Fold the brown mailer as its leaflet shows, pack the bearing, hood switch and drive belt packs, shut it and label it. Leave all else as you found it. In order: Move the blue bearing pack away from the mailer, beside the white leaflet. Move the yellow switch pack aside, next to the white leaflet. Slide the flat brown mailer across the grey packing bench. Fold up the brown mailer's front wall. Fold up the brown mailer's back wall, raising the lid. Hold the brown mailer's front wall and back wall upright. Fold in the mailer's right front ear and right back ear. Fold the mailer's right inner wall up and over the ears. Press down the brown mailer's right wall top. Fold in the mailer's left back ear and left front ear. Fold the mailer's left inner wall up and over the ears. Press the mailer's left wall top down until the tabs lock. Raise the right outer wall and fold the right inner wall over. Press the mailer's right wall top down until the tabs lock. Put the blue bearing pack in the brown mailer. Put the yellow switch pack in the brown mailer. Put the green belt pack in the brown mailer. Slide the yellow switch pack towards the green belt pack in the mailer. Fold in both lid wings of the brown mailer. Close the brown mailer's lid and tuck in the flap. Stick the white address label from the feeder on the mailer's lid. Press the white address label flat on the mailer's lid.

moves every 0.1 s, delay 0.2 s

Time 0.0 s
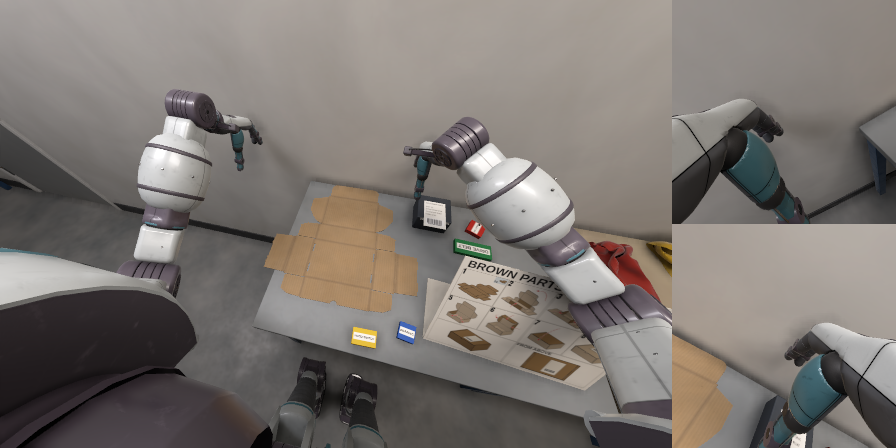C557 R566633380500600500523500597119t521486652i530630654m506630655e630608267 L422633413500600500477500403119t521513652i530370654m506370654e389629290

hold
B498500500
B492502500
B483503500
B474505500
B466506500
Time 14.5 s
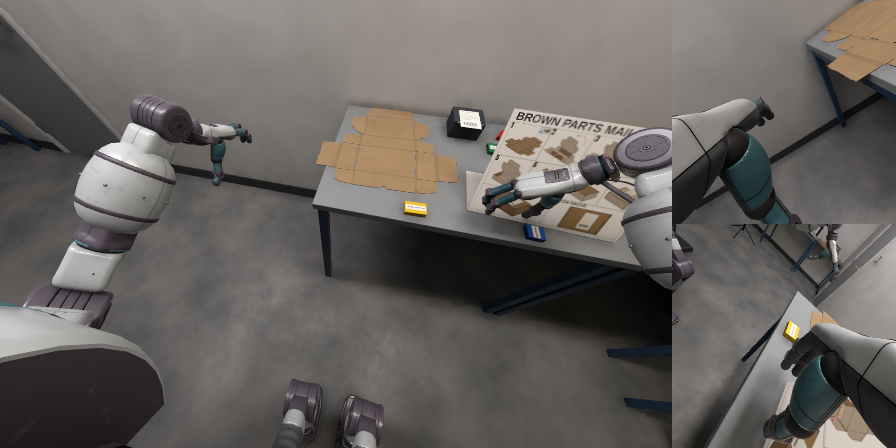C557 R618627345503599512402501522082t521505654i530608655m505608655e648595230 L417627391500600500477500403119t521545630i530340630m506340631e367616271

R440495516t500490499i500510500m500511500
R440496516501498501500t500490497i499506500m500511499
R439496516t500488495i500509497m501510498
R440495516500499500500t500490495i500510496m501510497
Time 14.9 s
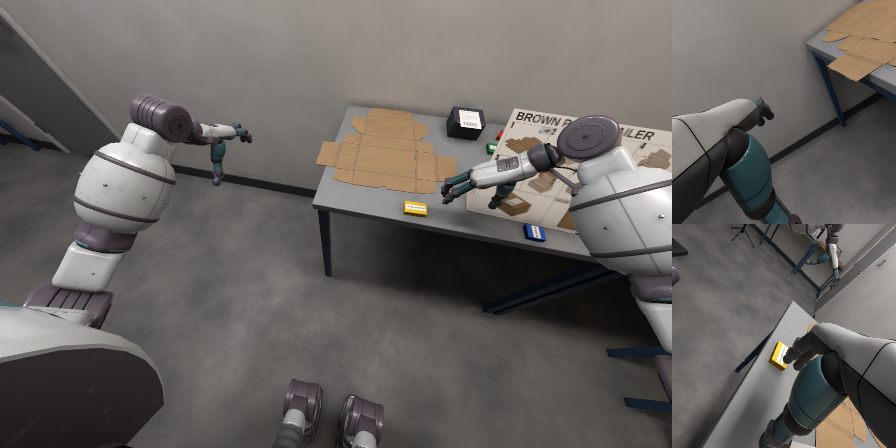C557 R591625352503599511402500520111t521491653i530623655m505622655e640601241 L417627391500600499477500403119t521545630i530340630m506340631e367616271

R444495515500499500500t500490494i500512494m500510495
R465497509t502494496
R488499503t499498499m500504498
Rt497501500i500502499
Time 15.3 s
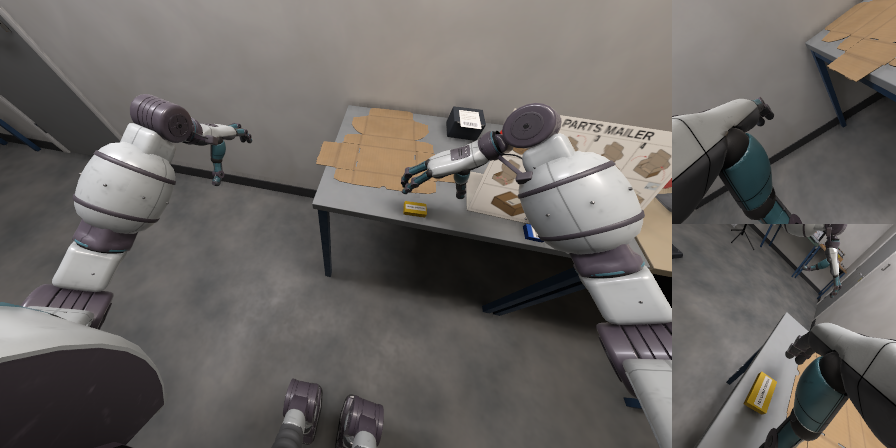C557 R566623359503599512402501518119t522478647i530634651m506635652e630606255 L417627391500600500477500403119t521545630i530340630m506340631e367616271

Rt500501501
Rt503501500
Rt501501500
hold
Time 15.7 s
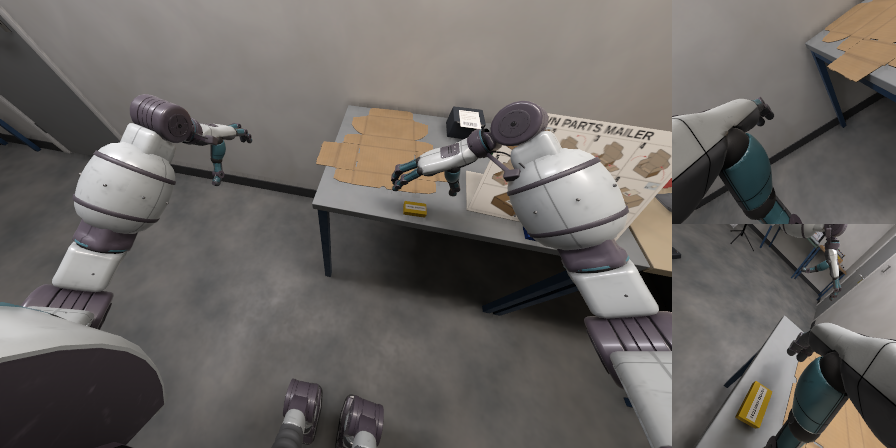C557 R563623360502599512402500517119t520477646i530638648m506639649e628606257 L417627391500600500477500403119t521545630i530340630m506340631e367616271

R500500501t499500500
hold
hold
hold
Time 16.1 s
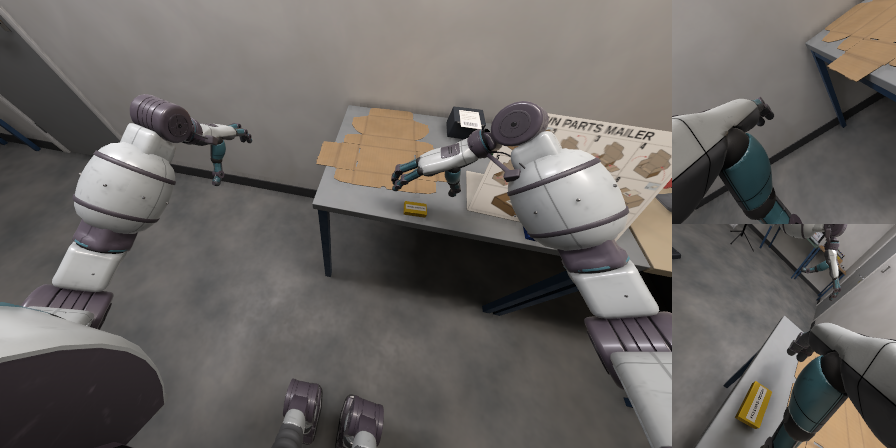C557 R563623360502599512402500517119t522478647i530639648m506639650e628606257 L417627391500600500477500403119t521545630i530340630m506340631e367616270

R500519496t500502502i500497502m500496502
R501536494500499500500t500506504i500493504m500493504
R501541495t500509505i500490505m500490504
R501535498t500511504i500489504m500489503
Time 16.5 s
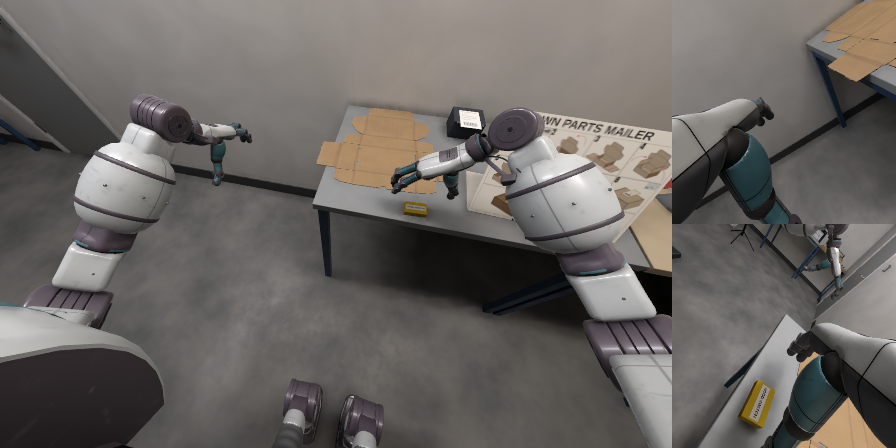C557 R563629359502599512401500517119t521478648i530637649m506637651e628607256 L417627391500600500477500403119t521545630i530340630m506340631e367616270

R499528499t500511503i500489502m500489501
R499520500t500510501i500492501m500490500
R500510500i500493500m500490500
R500504500t500503500i500492500m500490500
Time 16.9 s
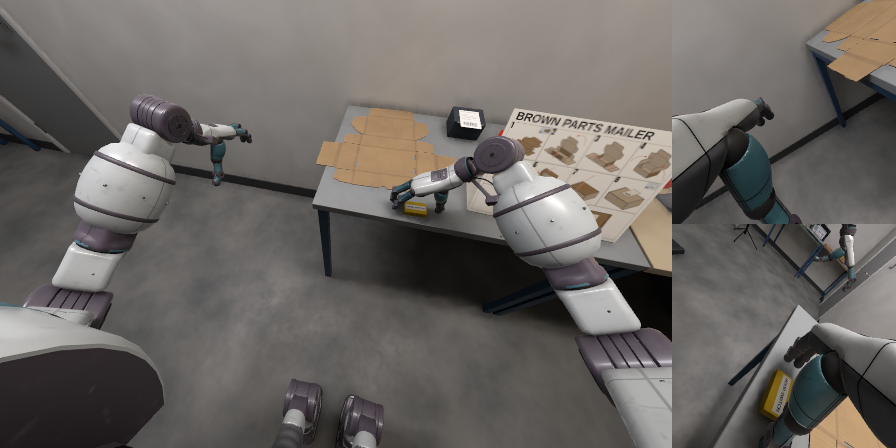C557 R563642358502599512401500516111t522492653i530623654m506623654e626612250 L417627391500600500477500403119t521545630i530340630m506340631e367616270

Rt500504500i500490500m500490500
Rt500507500i500490500m500490500
Rt500510500i500490500m500489500
Rt500511500i500490500m500489500
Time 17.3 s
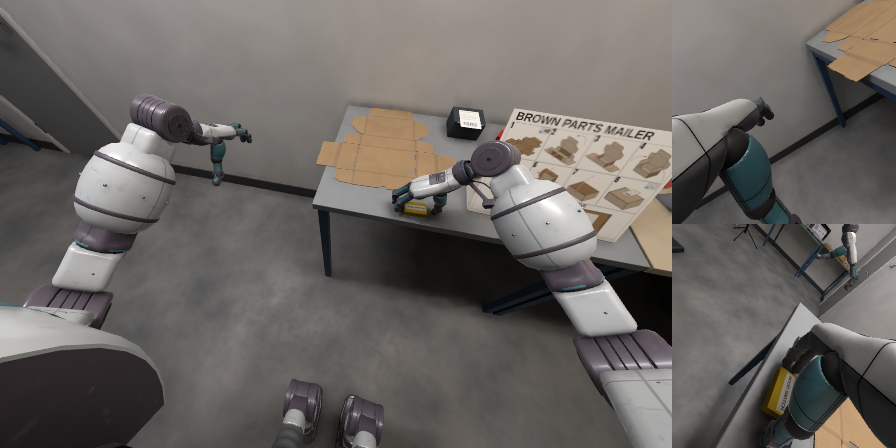C557 R563644358502599512401500517093t522498653i530612654m506611654e626613250 L417627391500600500477500403119t521545630i530340630m506340631e367616271

Rt500511500i500489500m500489500
Rt500511500i500489500m500490500
Rt500505500i500495500m499500500
Rt500503500i500499500m499500500
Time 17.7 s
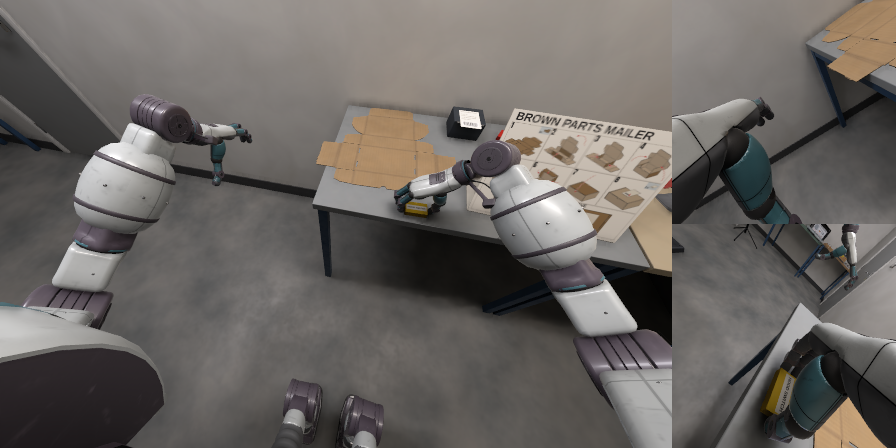C557 R563644358502599512401500517067t522510653i530599654m506598654e626613250 L417627391500600500477500403119t521545630i530340630m506340631e367616271

Rt500508500i500497500m500498500
Rt500513499i500493499m501495499
Rt500515499i500491499m501495499
Rt500516499i500489499m500493499
hold
Rt501515499m500493499
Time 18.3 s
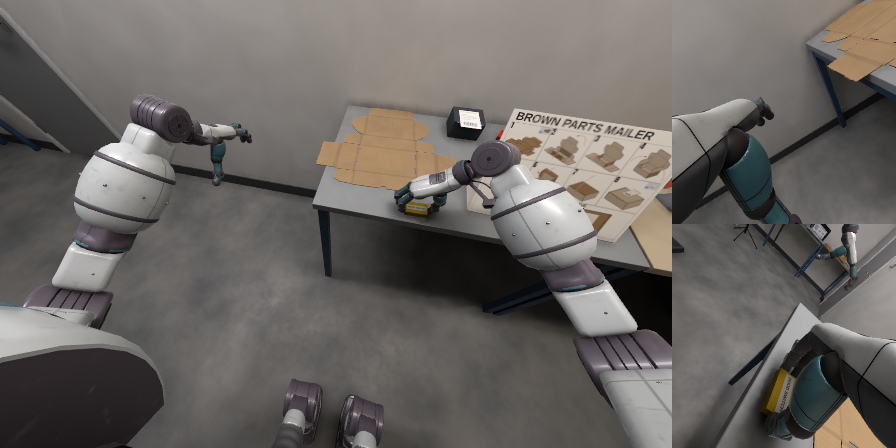C557 R563644358502599512401500517065t522512653i530597654m506597654e626613250 L417627391500600500477500403119t521545630i530340630m506340631e367616270

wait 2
R506487498
R514476495500501500500
R529475491500502500500
R543484485
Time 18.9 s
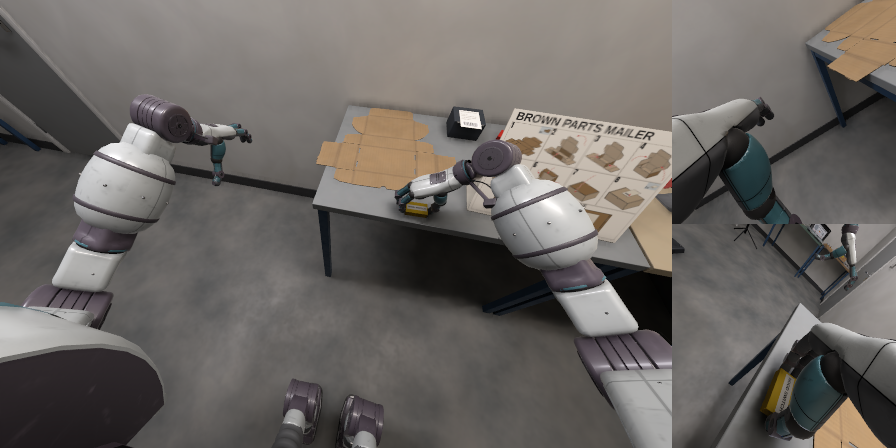C557 R563642357502599512401500516064t522512653i530596655m506596655e627612250 L417627391500600500477500403119t521545630i530340630m506340631e367616270

R554490483500502500500
R558495484500503500500
R559498485499504500500
R558501486499503500500
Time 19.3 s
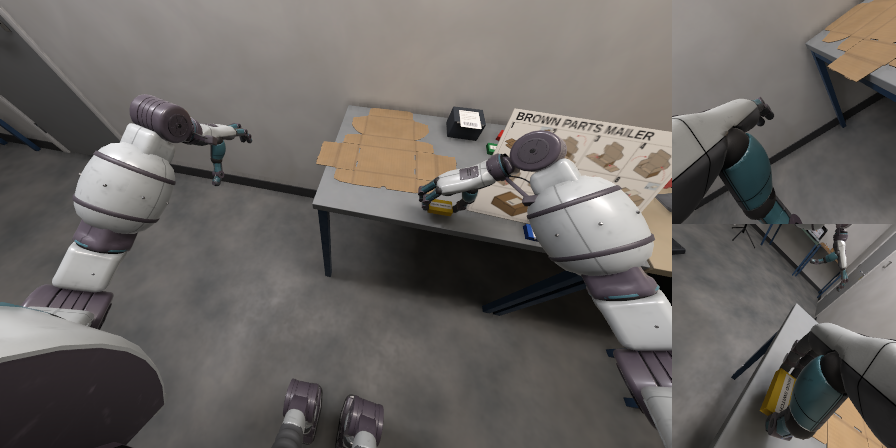C557 R580634352502599512402500519064t522512653i530596655m506596655e636606242 L417627391500600500477500403119t521545630i530340630m506340631e367616270

R555505489500503500500
R551510492
R540515495500502499500
R526517497
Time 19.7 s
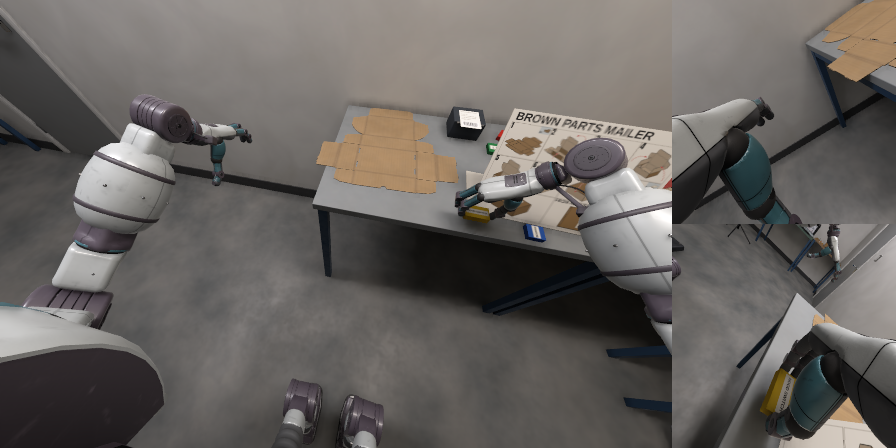C557 R603634347502599512403499523064t522512653i530596655m506596655e644601230 L417627391500600500477500403119t521545630i530340630m506340631e367616270

R512518499
R504515500
R500510500
hold
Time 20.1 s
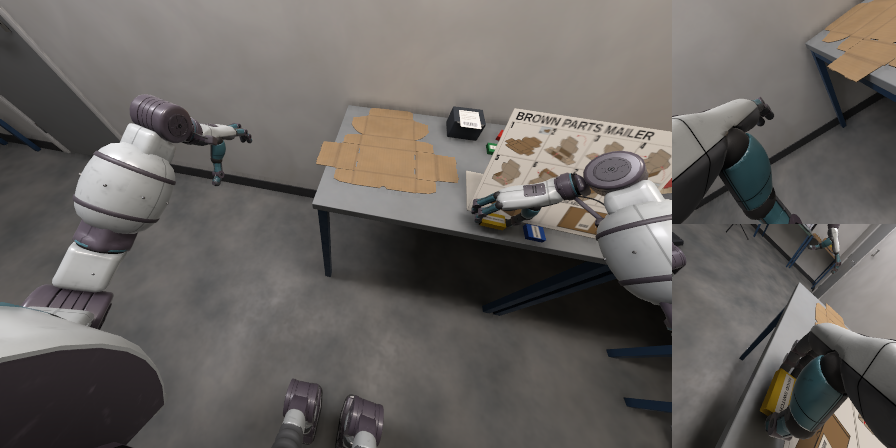C557 R618641345503599512403499526064t522512653i530596655m506596655e645600226 L417627391500600500477500403119t521545630i530340630m506340631e367616270

hold
hold
R500500500
Rt501512500i500493499m500495499 L503500502500501500500
Rt500504500i500498500m500498500 L519502509501504500500
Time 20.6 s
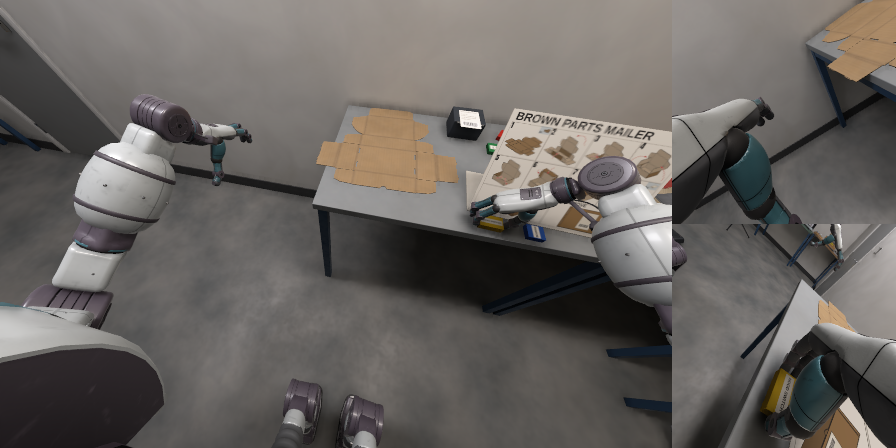C557 R618644345503599512403500526064t522512653i530596655m506596655e645601226 L417627391500600500477500403119t521545630i530340630m506340631e367616271

R500499500t500499500i500501500m500501500 L537504517501507499500
R500499501 L546505522501508499500
R500496501i500501500m500501500 L547505523501508499500
R498481501t500499500i500501500m500501500e505491502 L546505522502509499500
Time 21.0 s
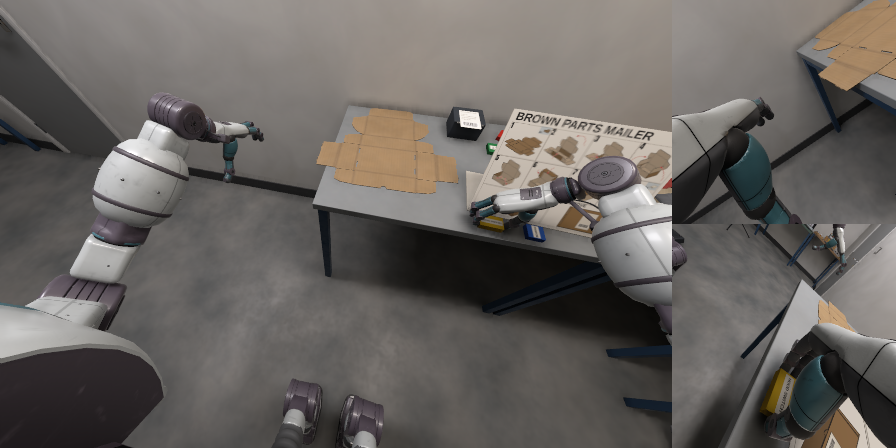C557 R618643345503599512403500526067t522510653i530598655m506598655e645601226 L428628397501600500470501405119t521545630i530340630m506340631e371617276

R494467502499500501500t500498500i500503500m500503500 L545504521502509499500
R481471508t500494500i500509500m500509500 L545504521502508499500
R465486515498500501500t500492500i500511500m500512500 L546506522502508498500
R452497521497500502500t500491500i500512500m500512500 L546506523502509498500
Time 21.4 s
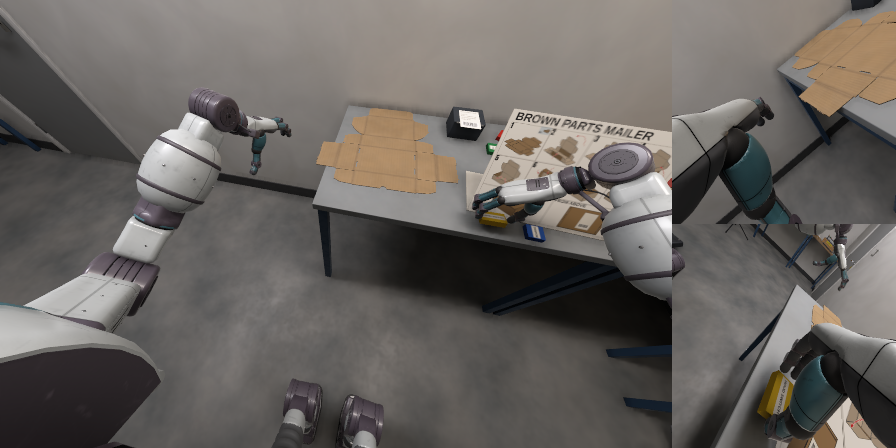C557 R616634346503599511403500526071t522508653i530600655m506600655e646598228 L448630406502600502458502409119t521545630i530340630m506340631e382619288

R445501524496500502500t500491500i500511500m500511500 L545505523502509499500
R442503525496500502500t500491500i500511500m500511500 L545505522502509499500
R442503525497499503500t500491500i500509500m500511500 L546505521502508498500
R443504525497499503500t500490498i500510499m500511499 L546505521502508498500
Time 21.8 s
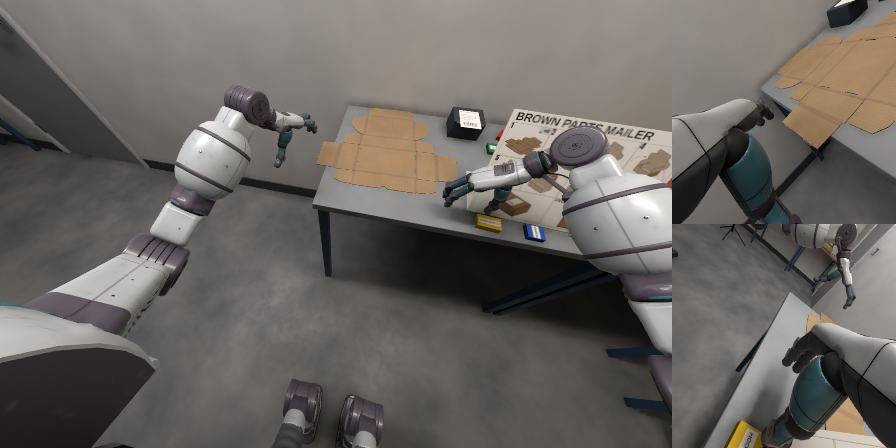C557 R595633355501600506403499526098t521497653i530616655m506615655e640602240 L467632416503600503446504416119t521545630i530340630m506340631e396619299

R445504527498500502500t500490497i500509499m500510499 L546505522502509498500
R454502534499501502500t500489495i500510496m500511497 L546505522502509499500
R465501542499501502500t500489494i500510495m500511496 L545505522502508499500
R476499551500501503500t500489494i500512494m500511494 L546505522502508498500
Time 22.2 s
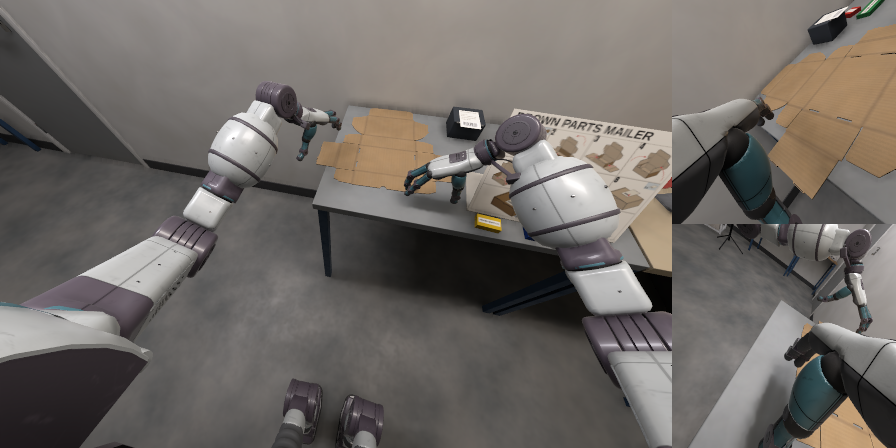C557 R571635366498600502403497525119t521485651i530630653m506629654e628607257 L488634425505600504436507424119t521545630i530340630m506340631e410616310

R485499558501502502500t500489493i500514491m500511492 L546505522502508498500
R493500560501502502500t497489493i500516489m500510492 L545505522502508499500
R497502558t499489491i500508492m500510492 L546505522502509499500
R504506555502501500500t501489489i500512489m500510491 L546505522502509498500
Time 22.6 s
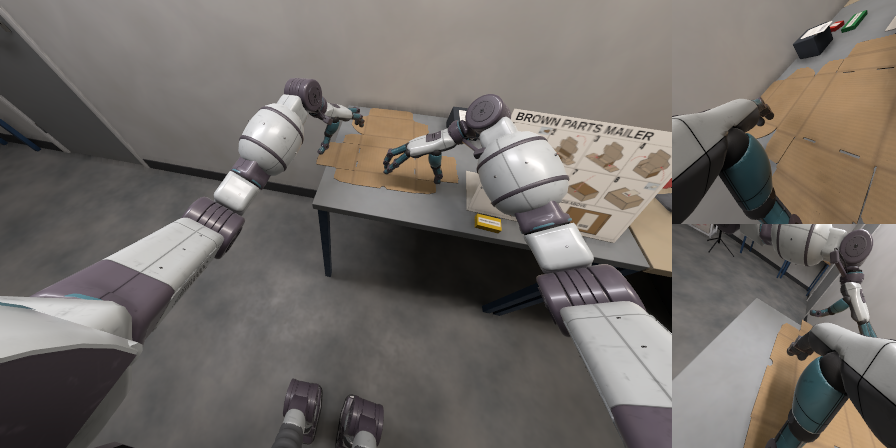C557 R561635389494600500404494527119t521470643i530641648m506644646e614604276 L508636435507600505427509433119t521545630i530340630m506340631e426611320

R509508552502501500500t502491491i500512488m500509491 L543505520502508498500
R512509544i500511490m500509492 L526503512
R510508537 L509501504
R509507531t500499499
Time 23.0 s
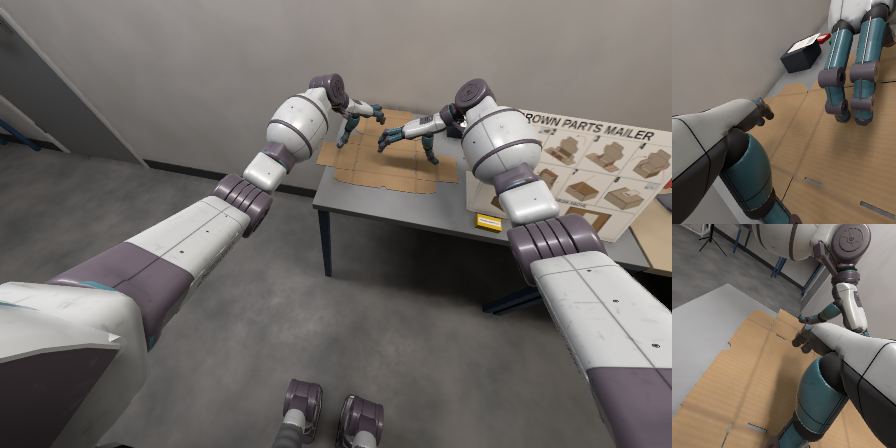C557 R562637409492600501404493528119t521458632i530654636m505654636e599593296 L525638443509599506419511442119t521545630i530340630m506340631e444602328

R505503520
hold
hold
hold
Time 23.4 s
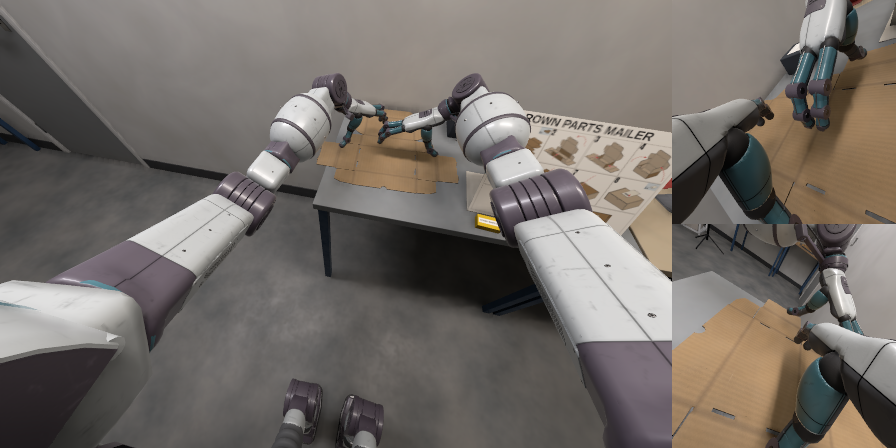C557 R565639423492600501404492528119t522456630i530660631m505660632e587579309 L527638444510599507419512442119t521545630i530340630m506340631e447601329

hold
hold
L499500501
L499500502
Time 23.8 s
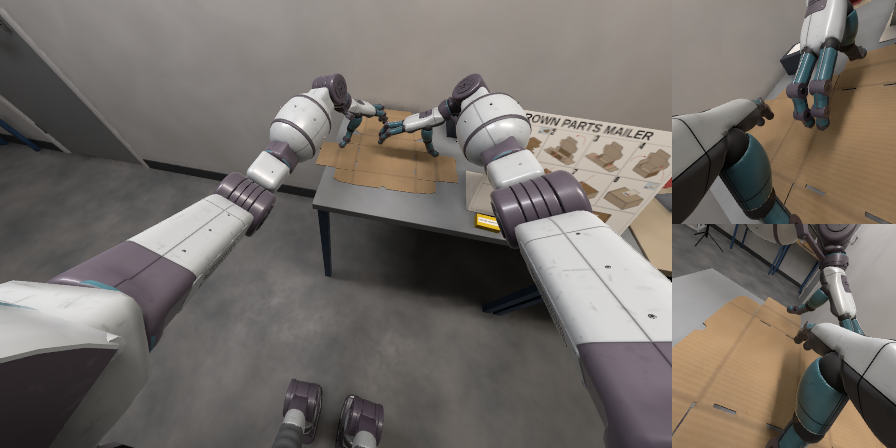C557 R565640423493600502404493529119t522456630i530660631m505660632e587579309 L527638444510599507419512442119t521545630i530340630m506340631e446601329

hold
L500500500
hold
hold
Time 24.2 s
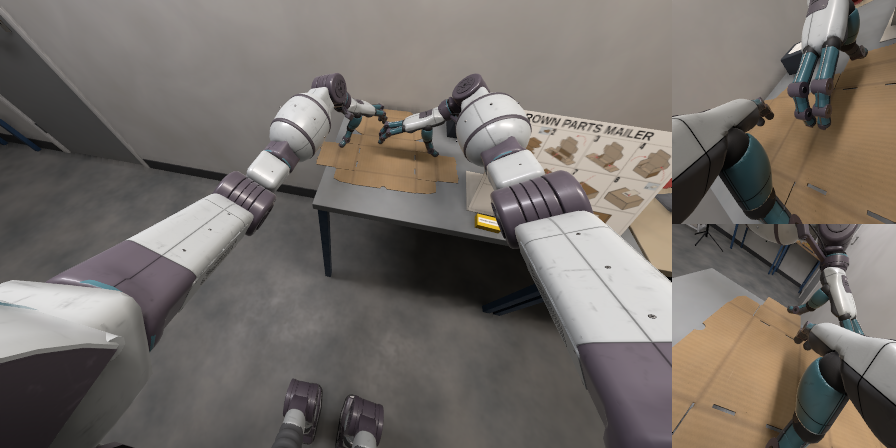C557 R565640423493600502404493529119t522456630i530660631m505660632e587579309 L527638444510599507419512442119t521545630i530340630m506340631e446601329

Ri505499502m501498504
Ri506503499m501498503
Rm501498504
Ri502504497m500498503
Ri501503498m500498503
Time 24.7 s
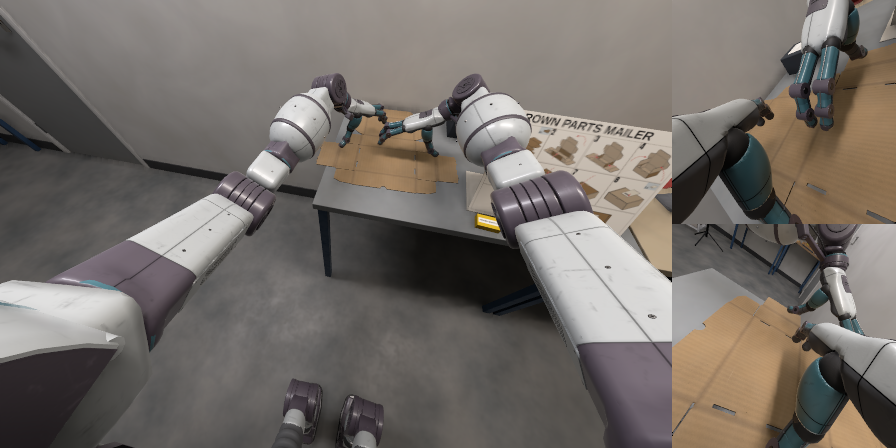C557 R565640423493600502404493529119t521456630i535661631m506659635e587579309 L527638444510599507419512442119t521545630i530340630m506340631e446601329

Rm500498503
Ri500502499m500498503
Ri500502499m500498503
Rm500499502
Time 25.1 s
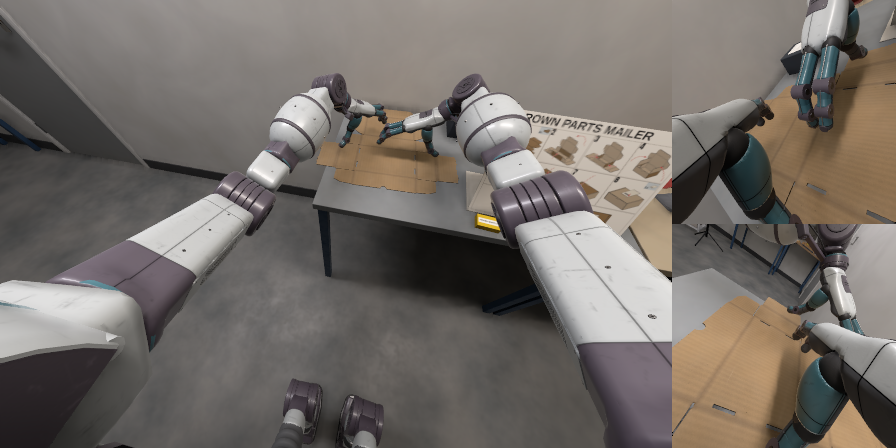C557 R565640423493600502404493529119t521456630i536665628m506657639e587579309 L527638444510599507419512442119t521545630i530340630m506340631e446601329

Ri500502499m500501501
Rm500502500
Ri500502499m500502500
R500502500m500502500 L500502500
R501512499i500502499m500502500 L501512499
R501521498m500502500 L501522499
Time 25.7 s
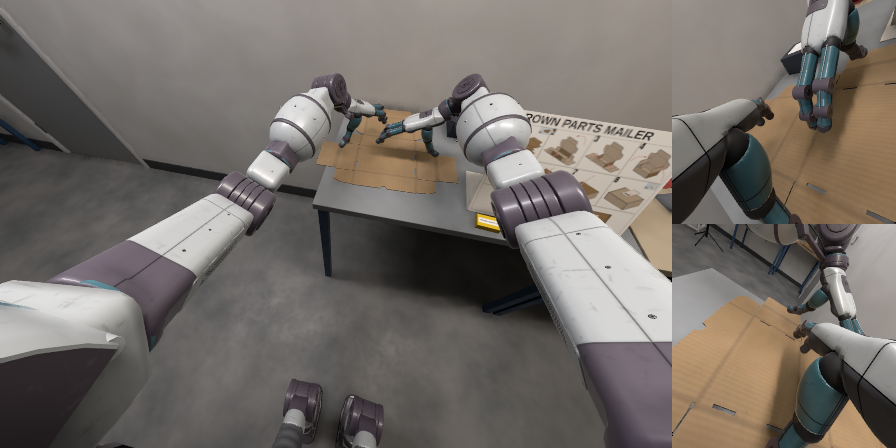C557 R565640423493600502404493529119t521456630i536668626m506657641e587579309 L527638444510599507419512442119t521545630i530340630m506340631e446601329

R501523499i501502499m500502500 L501523500
R500517500i501502499m500503500 L501517500
R499513500i500502498 L500513499
R500512499i500503497m500503499 L499513499
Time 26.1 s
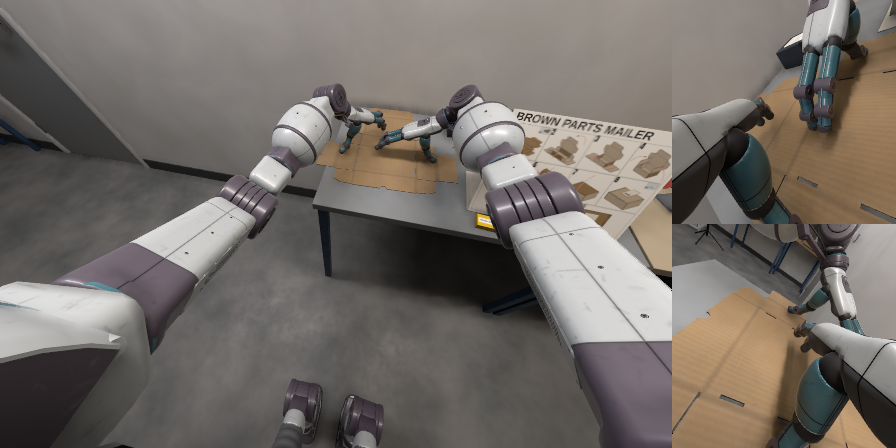C557 R566648422493600502404493529119t521456630i537671625m506660641e585580309 L527646444510599507419512442119t521545630i530340630m506340631e447603328

R501511500m500503499
R501510500m500503499 L499512500501500499500
R500509496i500501499m500503499 L498511496t502499501
R498508490 L496510490
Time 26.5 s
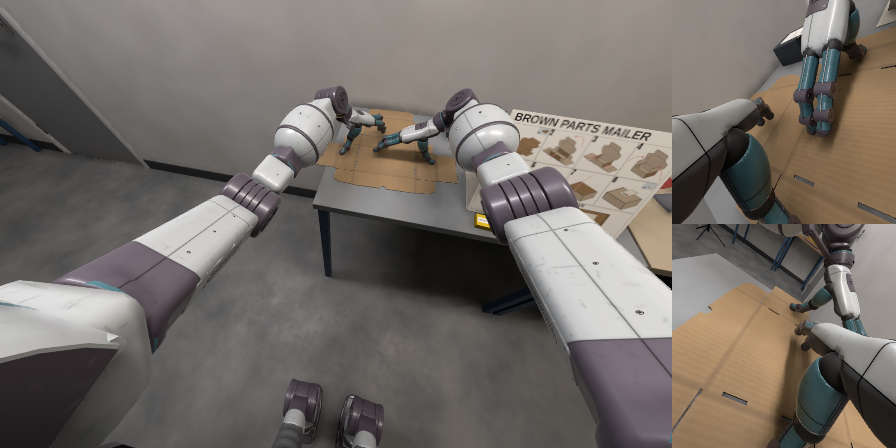C557 R566650423495600502404495528119t521455629i537674622m506664640e583579312 L527648445508600506419510442119t520545629i530340630m506340631e449602330

R496508482m501502500e525532475 L493510482t503499501
R493507475500501503500 L491509476502501496500
R491507468 L489509470t503499501
R490507463500502504500m501501501 L488509466t503499501
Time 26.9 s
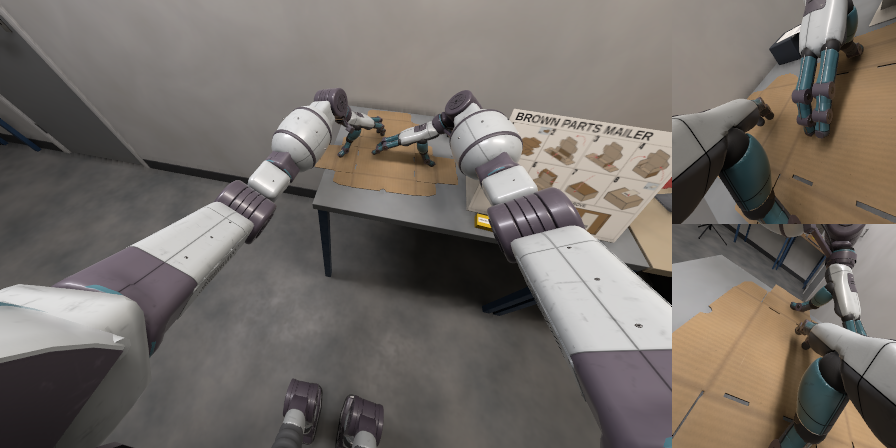C557 R564650418497600502404496528119t518455629i537675621m506668639e589586306 L526648439506600505419508443119t520545629i530340630m506340631e446605327

R489507461 L487509463
R489507461 L487509462501501496500t503498501
R489508461 L487509463
R489508462499502503500 L487509463t503498501
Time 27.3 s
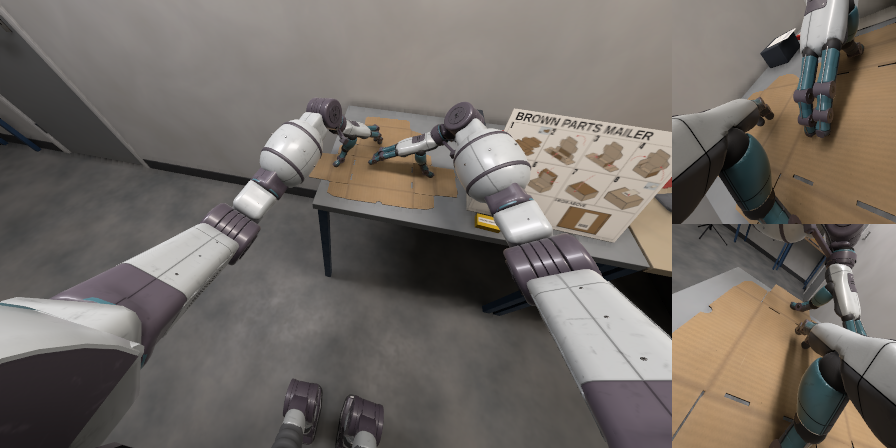C557 R559649403496600503404496529119t518455629i537675621m507669639e600601290 L521648425507600506418509443119t521545629i530340630m506340631e435615318

R488507461 L487509463502501496500t504499501
R488507461499502504500e516519464 L487510462
R488507461 L487510462501501496500
R488508461 L487510463
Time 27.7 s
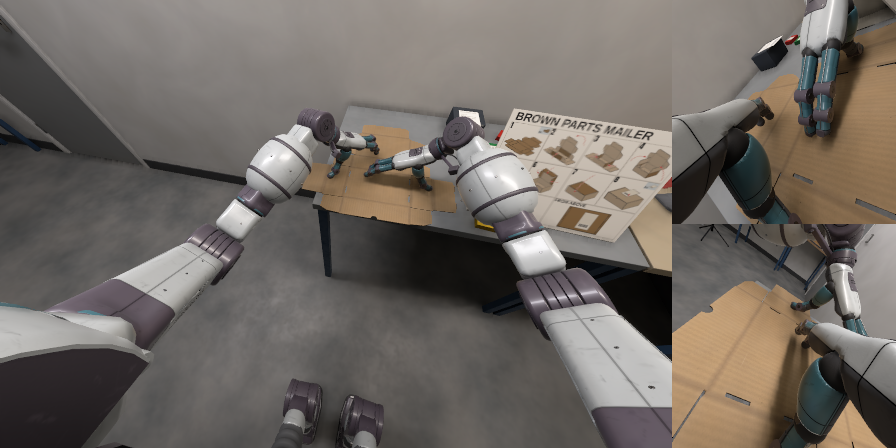C557 R554650387496600503405496531119t517455629i537675621m507670639e608610277 L516647409507600506417509445119t521544630i530340630m506340631e424623308

R488508462500502503500 L487509463501501496500t503500500
R489507464 L488509465
R493507476 L493509477
hold
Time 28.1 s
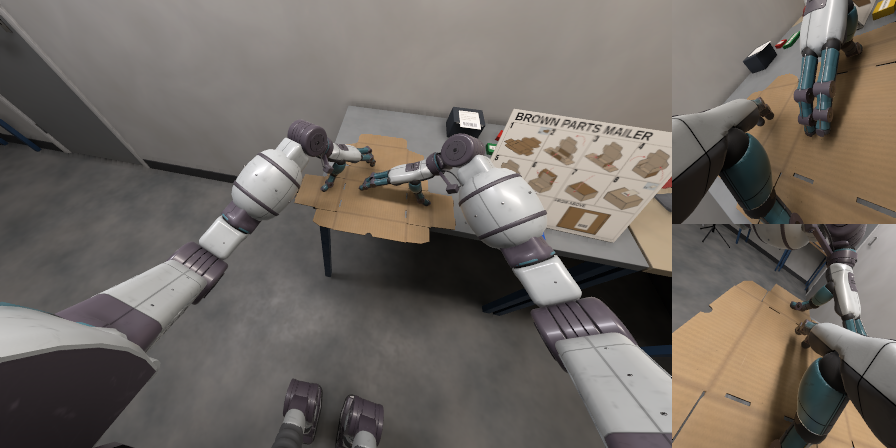C557 R549650371497600503405496532119t517455629i537675621m508670639e614615264 L511648394507600505416508446119t522544630i530340630m506340631e414628299

Lt502500500
L500509499
hold
Lt501499501e488501493
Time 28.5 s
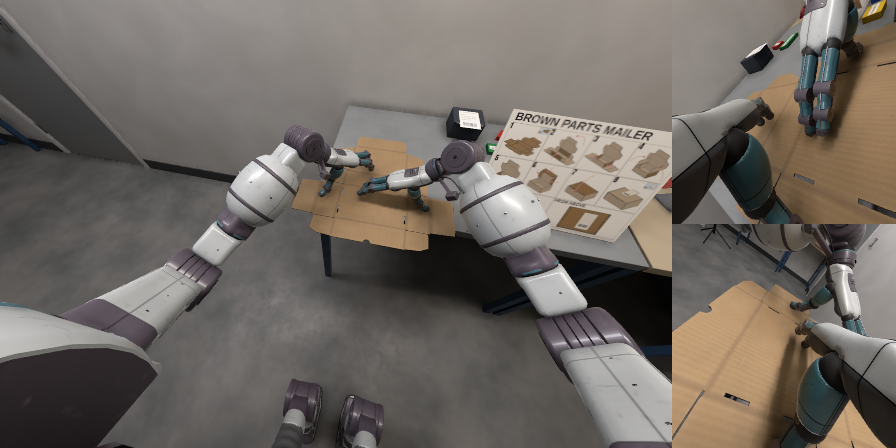C557 R547650367496600503405496532119t518455629i537675621m508670639e615617260 L510648390507600505416508446119t523545629i530340630m506340631e411629295

Le479493499
Le474489502
L499507500e474487502
Le475486503
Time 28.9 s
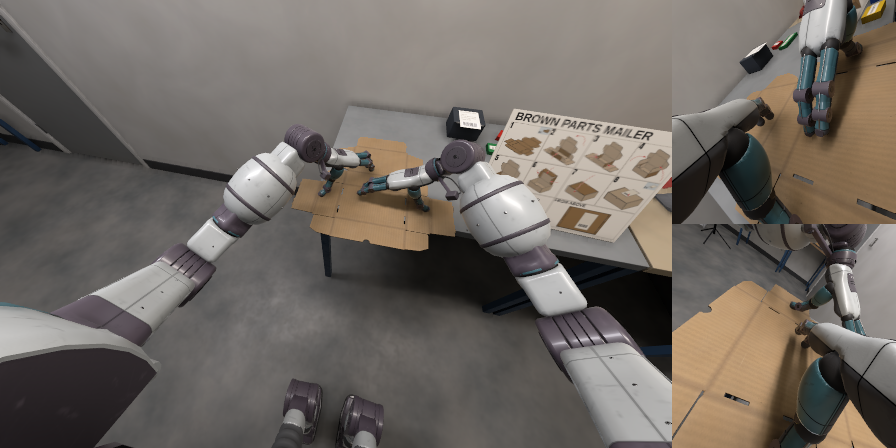C557 R547650367496600502405496532119t518455629i537675621m508670639e615617260 L510648390506600505416508446119t522545629i530340630m506340631e408627297

R501508499 L499506499t500496502i500502502m500502502e477487502
R501510498499501501500 L500500499t499493506i500506506m500506506e484492499
R501511499499501500500 L498492498t500491509i500509508m500509508
R501513499499501499500m498504498 L493484494504498495500t500488510i500510509m500510509
